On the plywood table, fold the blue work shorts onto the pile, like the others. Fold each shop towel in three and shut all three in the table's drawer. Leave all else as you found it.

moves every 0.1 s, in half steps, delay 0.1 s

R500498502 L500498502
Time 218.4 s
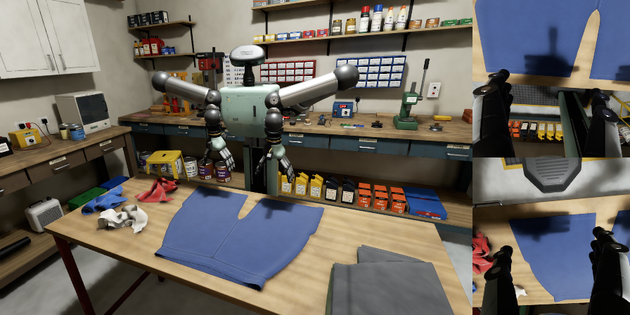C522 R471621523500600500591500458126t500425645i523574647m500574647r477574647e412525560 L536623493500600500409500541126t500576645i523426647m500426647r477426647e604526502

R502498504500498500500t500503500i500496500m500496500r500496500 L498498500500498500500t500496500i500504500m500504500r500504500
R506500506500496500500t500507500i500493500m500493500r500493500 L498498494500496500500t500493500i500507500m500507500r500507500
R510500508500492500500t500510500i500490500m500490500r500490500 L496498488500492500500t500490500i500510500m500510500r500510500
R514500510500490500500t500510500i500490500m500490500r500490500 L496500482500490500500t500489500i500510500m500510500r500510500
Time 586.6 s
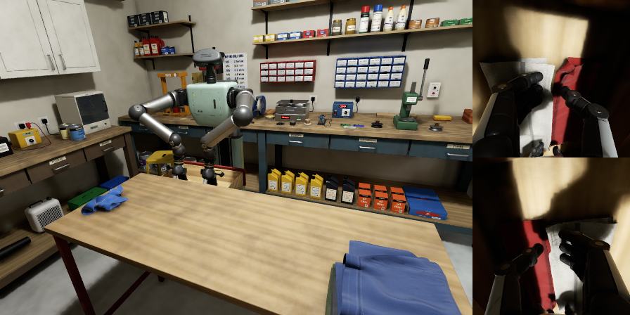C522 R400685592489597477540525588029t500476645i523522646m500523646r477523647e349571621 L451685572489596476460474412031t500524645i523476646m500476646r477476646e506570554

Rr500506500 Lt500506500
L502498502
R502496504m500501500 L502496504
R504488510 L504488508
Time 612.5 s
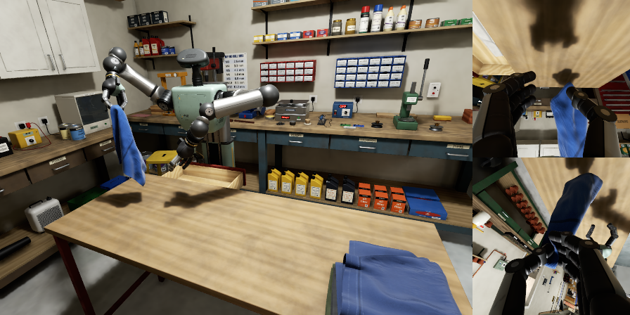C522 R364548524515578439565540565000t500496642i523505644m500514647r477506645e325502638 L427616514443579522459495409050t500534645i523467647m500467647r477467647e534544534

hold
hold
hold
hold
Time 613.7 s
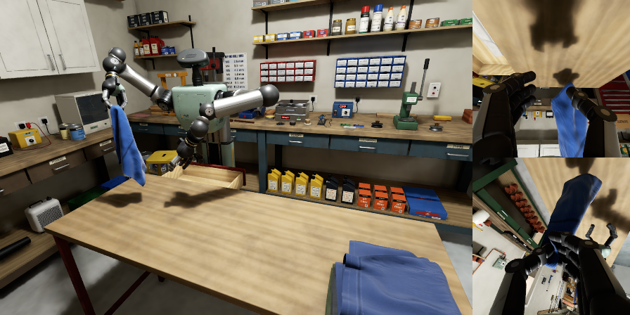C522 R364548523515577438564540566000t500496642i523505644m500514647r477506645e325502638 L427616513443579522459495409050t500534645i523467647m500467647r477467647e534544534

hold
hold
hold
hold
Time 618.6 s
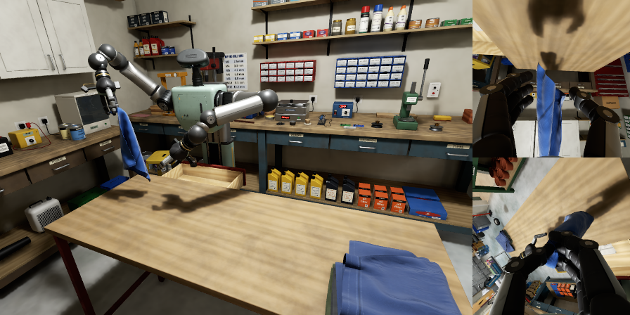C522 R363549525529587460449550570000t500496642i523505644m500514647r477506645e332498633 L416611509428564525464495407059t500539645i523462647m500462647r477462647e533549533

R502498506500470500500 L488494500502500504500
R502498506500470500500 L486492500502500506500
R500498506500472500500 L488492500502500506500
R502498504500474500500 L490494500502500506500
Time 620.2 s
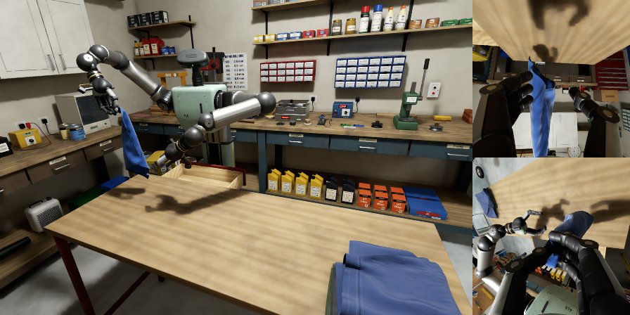C522 R364549526543587476425550543000t500496642i523505644m500514647r477506645e335497627 L411609507423558527464496407059t500539645i523462647m500462647r477462647e530551531

hold
hold
hold
hold
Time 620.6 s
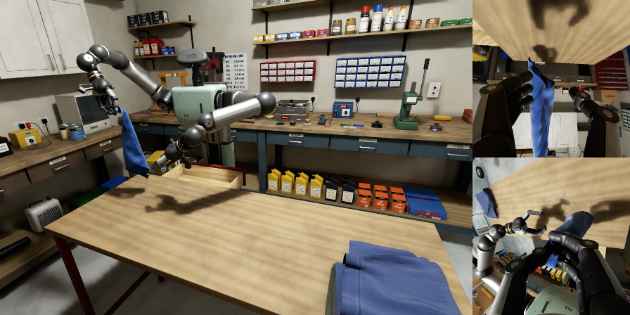C522 R364549526543587476425550543000t500496642i523505644m500514647r477506645e335497627 L411609507423558527464496407059t500539645i523462647m500462647r477462647e530551531

L496496508502498502500t500497500i500503500m500503500r500503500
L492490514504496504500t500495500i500505500m500505500r500505500
L488484520504492508500i500505500
L486480524504490510500t500495500i500505500m500505500r500505500
L482478530504486510500t500495500i500505500m500505500r500505500
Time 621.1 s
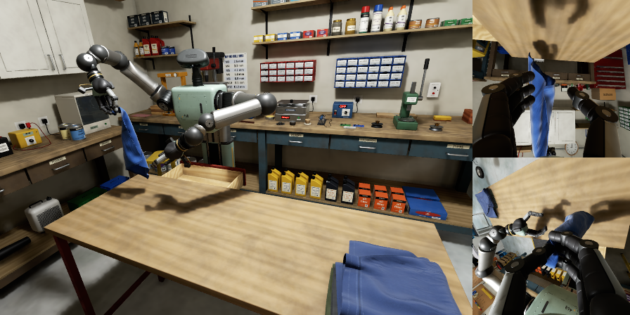C522 R364549526543587476425550543000t500496642i523505644m500514647r477506645e335497627 L409608509421555526467497406052t500536645i523466647m500466647r477466647e532553532

L477474532506486512500t500495500i500505500m500505500r500505500
L472478530506486512500t500498500i500501500m500501500r500501500
L468480527506486512500t500493498i500504499m500504499r500504499
L464486525504484512500t500499500i500501500m500501500r500501500
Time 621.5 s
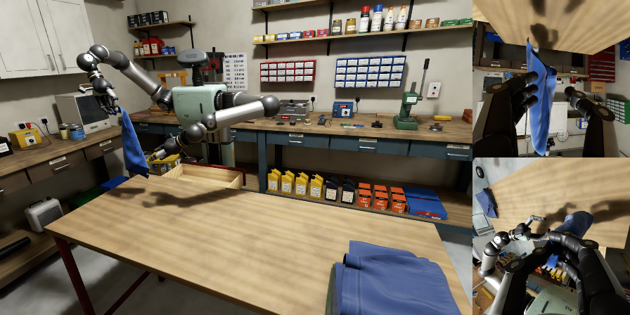C522 R364549526543587476425550543000t500496642i523505644m500514647r477506645e335497627 L404603515414547519477498403043t500531645i523470647m500470647r477470647e535556533

L462488523504484512500t500495499i500503499m500503499r500503499
L464492521504488510500t500501501i500500501m500500501r500500501e482506492
L468492519502490508500e484502490
L476494514500492506500
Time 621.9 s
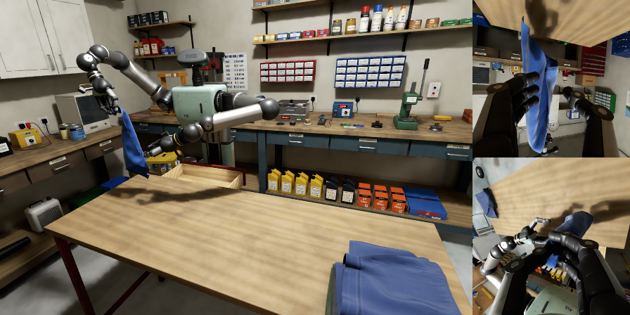C522 R364549526543587476425550543000t500496642i523505644m500514647r477506645e336497627 L396600519409540511488500401038t500528644i523473646m500473646r477472646e534558532

L484496510500494504500
L492498506i500500499
hold
L500498502
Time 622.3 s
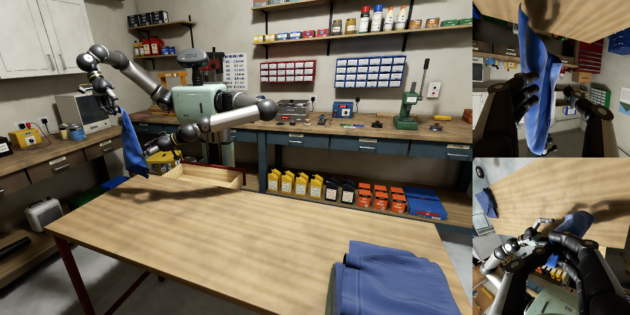C522 R364549526543587476425550543000t500496642i523505644m500514647r477506645e335497627 L392600521407537507492500400040t500529645i523472647m500472647r477472647e532559531

hold
L498500504t500498500i500501500m500503499r500503499
L488506502t500495500i500504500m500505499r500505499
L478512502
L472516502t500499500i500499500m500501500r500501500
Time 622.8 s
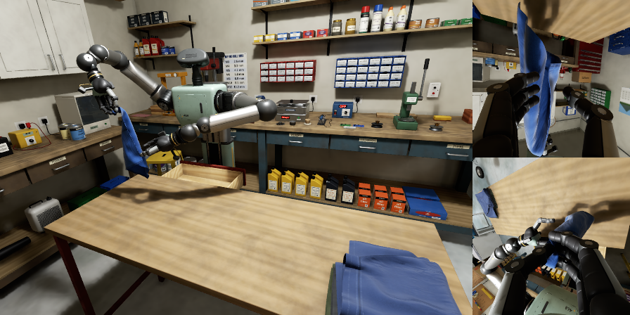C522 R364549526543587476425550543000t500496642i523505644m500514647r477506645e335497627 L391600521407537507492500400036t500528645i523473646m500474646r477474646e531559531

L472516500500498500500t500496499i500501500m500502500r500502500
L472514500t500499500m500501500r500501500
L476512502t500498499i500501500
L486508502t500492498i500504499m500504499r500503499
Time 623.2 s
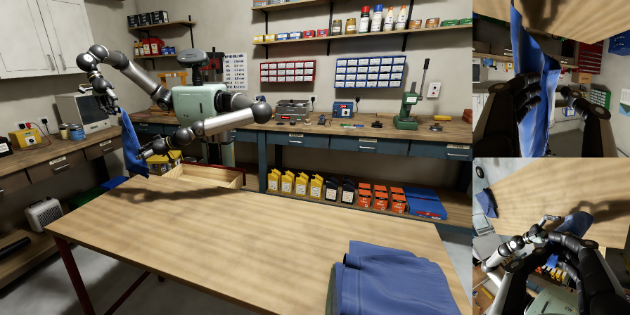C522 R363549526543587476425550543000t500496642i523505644m500514647r477506645e335497627 L385604520407537507493500400030t500524645i523475646m500477646r477476646e525561528

Lt500500501i500500501m500501500r500501500
L500498502t500500501i500500501
Lt500504501i500500501m500499501r500499501
hold
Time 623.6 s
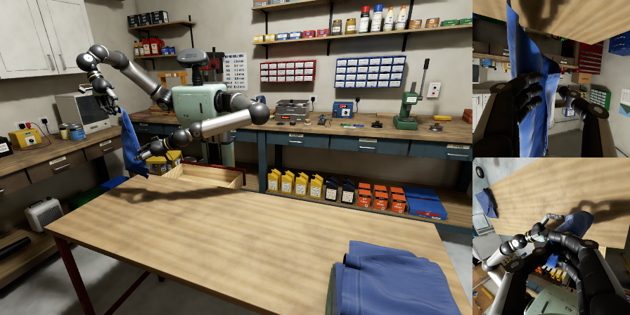C522 R364549526543587476425550543000t500496642i523505644m500514647r477506645e335497627 L383605520407537507493500400027t500522645i523476647m500478646r477478646e523562528

Lm500499500
hold
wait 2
L498498502t500498500i500503500m500502500r500503500
L496500502i500502500m500501500r500502500
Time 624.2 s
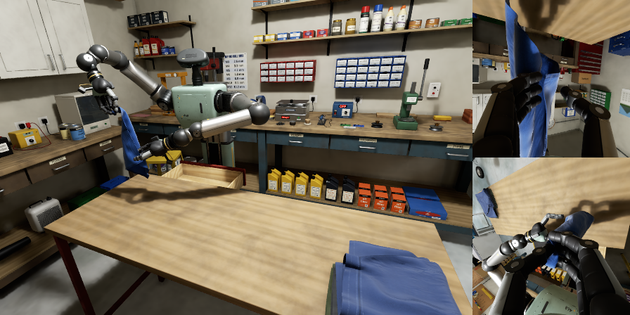C522 R364549526543587476425550543000t500496642i523505644m500514647r477506645e335497627 L383605520407537507493500400030t500525645i523477647m500477646r477477647e523562528

L494502504t500493498i500504499m500503499r500504499
Lt500498500i500503500m500502500r500503500
L498498502t500496500i500504500m500504500r500504500
L500498502t500497501i500505500r500504500
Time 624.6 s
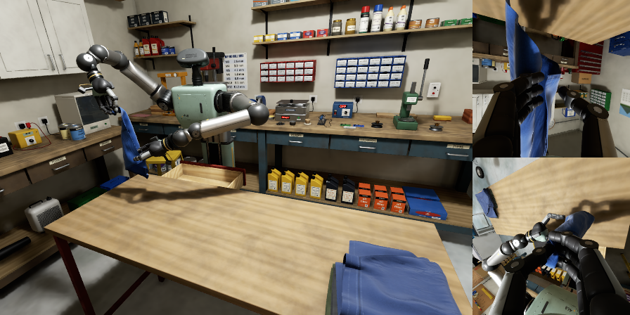C522 R363549526543587476425550543000t500496642i523505644m500514647r477506645e335497627 L382606520407537507493500400024t500521644i523480647m500480646r477481646e522562527

Lt500496501i500505500m500504501r500504500
Lm500504500r500503500
Lt500497499m500502500
Lt500492497i500504499m500504499r500505499
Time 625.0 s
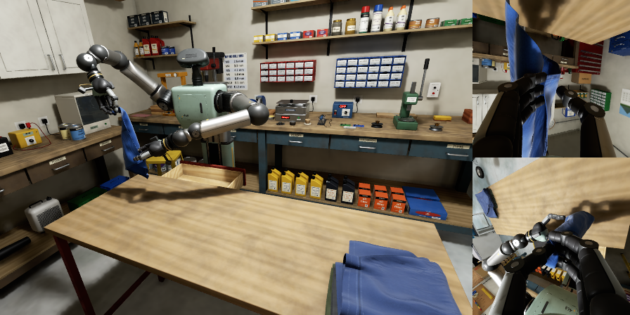C522 R364549526543587476425550543000t500496642i523505644m500514647r477506645e335497627 L382606520407537507493500400016t500517645i523485647m500484647r477485647e522562527

Lt500497500i500503500m500503500r500503500
Lt500497501i500505500m500505500r500505500
Lt500498501i500504500r500504500
Lt500496500i500505500m500505500r500505500
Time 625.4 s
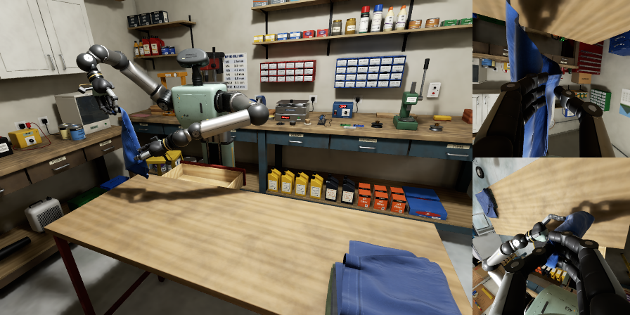C522 R364549526543587476425550543000t500496642i523505644m500514647r477506645e335497627 L382606520407537507493500400008t500513645i523489647m500488646r477489646e522562527

Lt500495500i500505500m500505500r500505500
Li500505500m500505500r500504500
Lt500496500i500505500m500505500r500505500
Lt500495500i500505500m500506500r500505500
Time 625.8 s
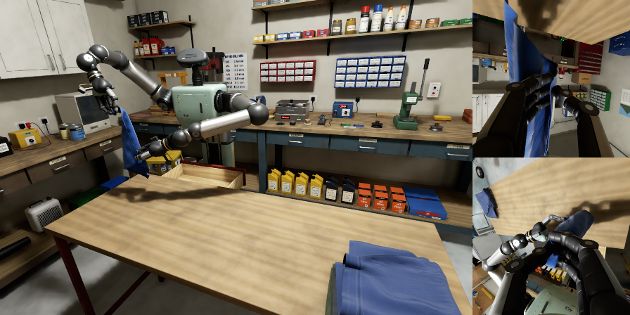C522 R364549526543587476425550543000t500496642i523505644m500514647r477506645e335497627 L382606520407537507493500400001t500510645i523495647m500491647r477494646e522562527

Lt500494499i500505500m500507499r500505500
Lt500496499i500501500m500504499r500501500
Lt500490495i500504498m500508496r500504498
Lt500484492i500506497m500511495r500506497
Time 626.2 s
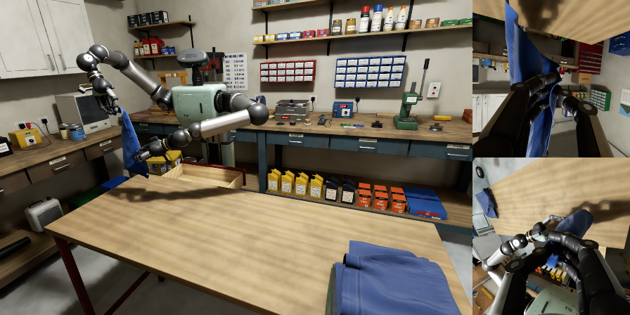C522 R364549526543587476425550543000t500496642i523505644m500514647r477506645e335497627 L382606520407537507493500400000t500510646i523499647m500492648r477498647e522562527

Lt500481491i500507497m500513495r500507497
hold
hold
hold
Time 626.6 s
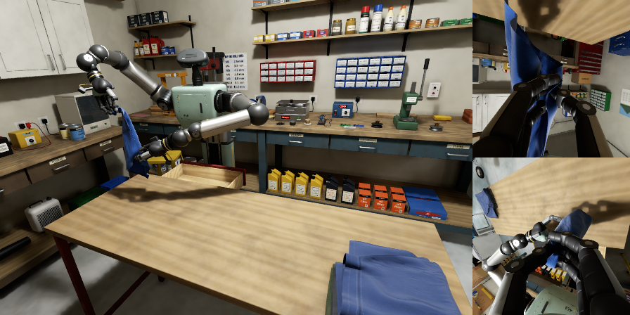C522 R364549526543587476425550543000t500496642i523505644m500514647r477506645e335497627 L382606520407537507493500400000t500506645i523505644m500489649r477504644e522562527

Li500501499r500502499
hold
hold
hold
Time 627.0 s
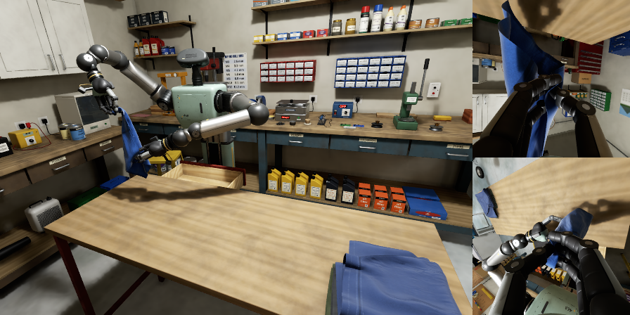C522 R364549526543587476425550543000t500496642i523505644m500514647r477506645e335497627 L382606520407537507493500400000t500505645i523507643m500489649r477504644e522562527

hold
hold
hold
hold
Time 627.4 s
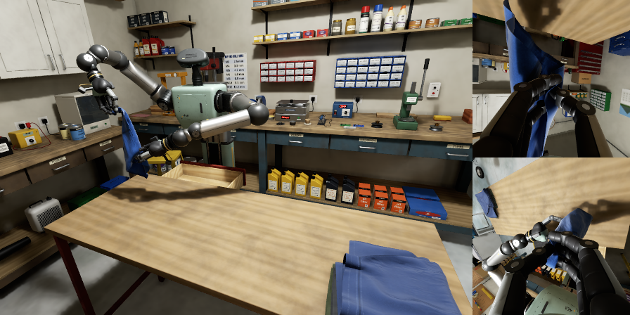C522 R364549526543587476425550543000t500496642i523505644m500514647r477506645e335497627 L382606520407537507493500400000t500505645i523507643m500489649r477504644e522562527

hold
hold
hold
hold
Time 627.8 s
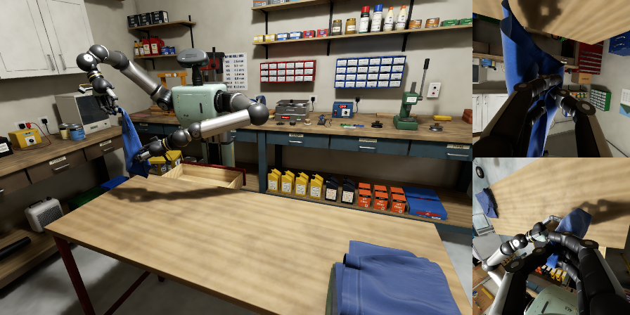C522 R364549526543587476425550543000t500496642i523505644m500514647r477506645e335497627 L382606520407537507493500400000t500505645i523507643m500489649r477504644e522562527

hold
hold
hold
hold
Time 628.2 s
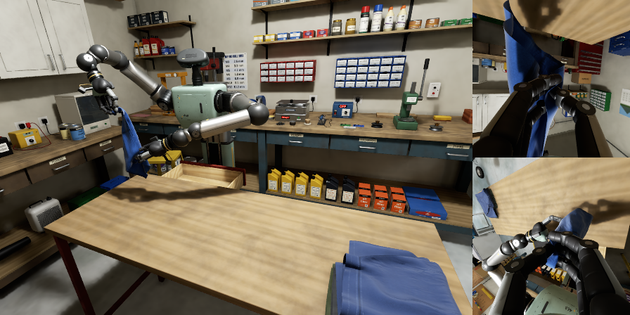C522 R364549526543587476425550543000t500496642i523505644m500514647r477506645e335497627 L382606520407537507493500400000t500505645i523507643m500489649r477504644e522562527

hold
hold
hold
hold
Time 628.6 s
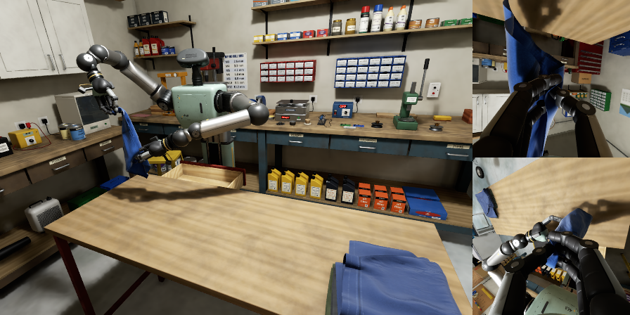C522 R364549526543587476425550543000t500496642i523505644m500514647r477506645e335497627 L382606520407537507493500400000t500505645i523507643m500489649r477504644e522562527

hold
hold
hold
hold
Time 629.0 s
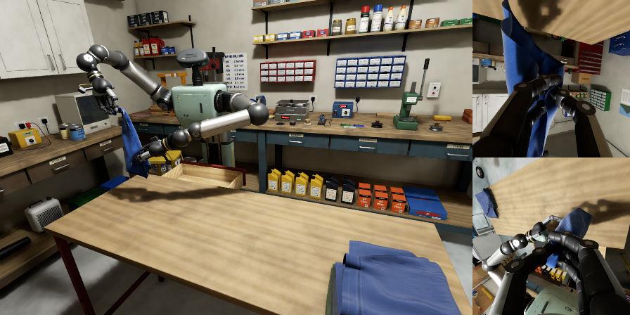C522 R364549526543587476425550543000t500496642i523505644m500514647r477506645e335497627 L382606520407537507493500400000t500505645i523507643m500489649r477504644e522562527

hold
hold
hold
L500498502500500498500
R498496500500504500500 L504494496498500496500
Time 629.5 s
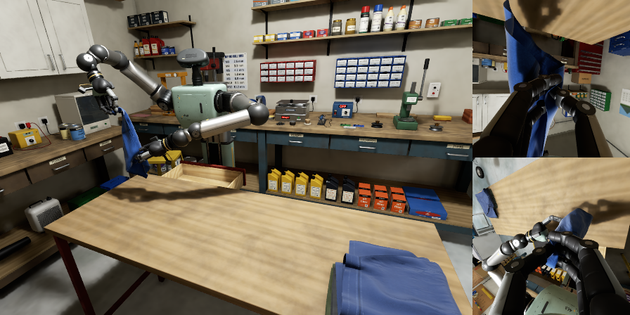C522 R364549526543587476425550543000t500496642i523505644m500514647r477506645e335497627 L382606520407537507493500400000t500505645i523507643m500489649r477504644e522562527

R496496498500508500500 L508486490496500494500m500517493
R494494494500514500500 L512478484494500490500
R492492492500520500500 L514474480490502486500
R490490488502524500500 L518468472488502484500
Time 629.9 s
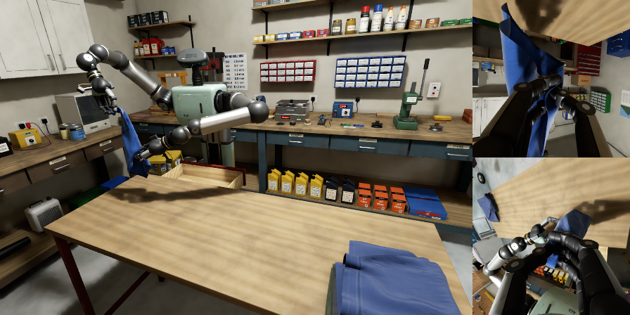C522 R363549525542587473427550547000t500496642i523505644m500514647r477506645e335497627 L383603518409542506493498400000t500505645i523507643m500489649r477504644e522559527

R488490486502526502500 L519464468488500482500
R488490484502528502500 L521462466488500480500
R490490486500528500500 L519464468488502480500
R490494484500528500500 L518466470488502480500e484444504
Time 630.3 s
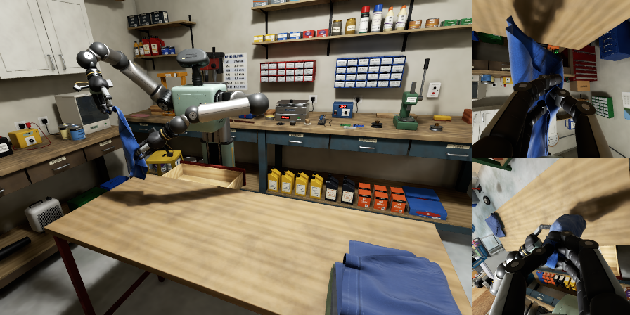C522 R360547521535587467437548561000t500496642i523505644m500514647r477506645e336496626 L388597511415553502491490401000t500505645i523507643m500489649r477505644e522550528

R490498484502528502500 L518466470486500480500m500517493e478448504
R490500484502526502500 L517466468486500480500e478454504
R494502484500526500500 L517466468488500480500
R492504482500528500500 L517468468488500480500
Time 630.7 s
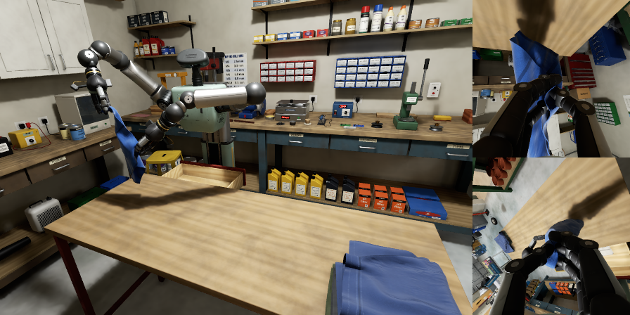C522 R357546517528588461451547573000t500496642i523505644m500514647r477506645e338496625 L392590503424565498488482402000t500505645i523507643m500488650r477505643e519539529

R492504482502528500500 L516470470488500480500
R492506484502528500500 L516472470488500480500
R494508484502528502500 L515472468486502480500
R494510482502528502500 L514474470486502480500
